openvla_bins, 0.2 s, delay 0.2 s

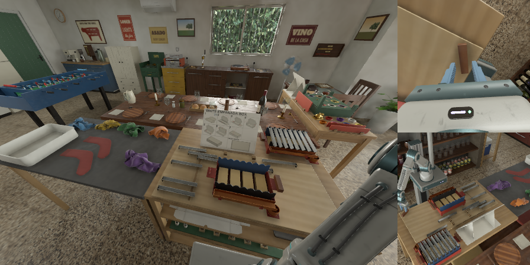R 634 391 567, 0 81 59, 30 56 -77, 39. Base. Camera 726, 0 -81 -59

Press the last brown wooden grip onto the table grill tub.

128 136 134 128 128 128 91 128 128 128
